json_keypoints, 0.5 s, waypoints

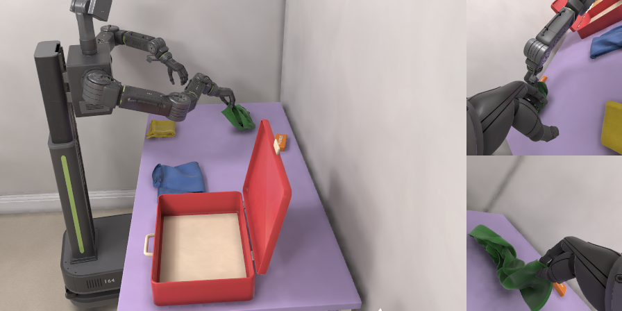R 649 62 149, 34 2 -94, 94 5 34, 0, tips 11 34 105, 19 44 106, 2 42 107, -11 38 102, -23 40 92. L 426 211 222, 12 -13 -98, -69 70 -18, 44, tips 12 -11 104, 18 -68 105, 3 -67 106, -11 -68 102, -23 -70 92. Base. Camera 166 -1968 1097, 21 84 -51, 97 -24 0
{"right": {"points": [608.3, 60.0, 261.9, 639.9, 61.7, 145.7, 658.6, 62.7, 152.6], "thumb": [11.4, 33.7, 105.1], "index": [18.8, 44.3, 106.0], "middle": [1.8, 41.5, 106.7], "ring": [-10.8, 38.5, 101.7], "little": [-23.1, 39.5, 91.5]}, "left": {"points": [411.4, 226.3, 339.9, 404.0, 233.5, 216.1, 448.1, 188.7, 227.4], "thumb": [12.3, -11.2, 104.5], "index": [17.7, -67.9, 105.5], "middle": [3.3, -67.4, 105.6], "ring": [-10.6, -68.2, 102.3], "little": [-22.7, -69.9, 91.8]}, "base": [0.0, 0.0, 0.000]}

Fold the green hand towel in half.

{"right": {"points": [602.3, 56.7, 327.0, 633.4, 60.3, 210.7, 652.4, 62.5, 217.6], "thumb": [17.0, 68.4, 85.7], "index": [15.7, 25.8, 97.0], "middle": [4.9, 29.1, 99.7], "ring": [-10.8, 38.4, 101.7], "little": [-22.6, 39.7, 91.2]}, "left": {"points": [411.3, 226.2, 339.8, 403.8, 233.6, 216.0, 448.1, 188.6, 227.3], "thumb": [12.4, -11.7, 104.5], "index": [17.6, -68.1, 105.5], "middle": [3.3, -66.7, 105.5], "ring": [-10.5, -67.6, 102.3], "little": [-22.6, -69.9, 91.8]}}
